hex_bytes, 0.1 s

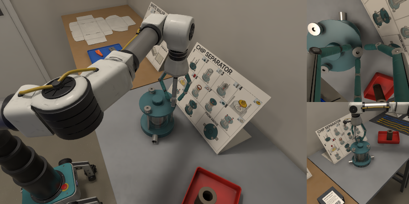R 74 535 526, 0 100 0, 79 0 -61, 38, tips 0 -25 199, 22 13 199, -22 13 199. Base. Camera 705, -1 72 70, 100 1 0

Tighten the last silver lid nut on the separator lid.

7FE8088008027FF536C76800800800800800800800800800800800800
